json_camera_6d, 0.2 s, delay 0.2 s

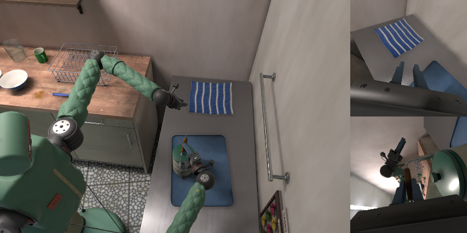R 50 158 1380, -46 -71 54, 0 61 79, 17. L 48 -79 1561, 57 9 81, 60 62 -50, 24. Camera 1427, -2 -62 -78
{"right": {"position": [0.050, 0.158, 1.380], "rotation": [0.890, -0.362, 0.276, 0.001, 0.608, 0.794], "gripper": 0.017}, "left": {"position": [0.048, -0.079, 1.561], "rotation": [0.553, -0.777, -0.301, 0.603, 0.623, -0.498], "gripper": 0.024}}

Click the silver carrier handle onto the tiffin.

{"right": {"position": [0.052, 0.156, 1.378], "rotation": [0.889, -0.372, 0.268, 0.021, 0.617, 0.787], "gripper": 0.000}, "left": {"position": [0.049, -0.080, 1.562], "rotation": [0.553, -0.777, -0.301, 0.604, 0.623, -0.498], "gripper": 0.024}}
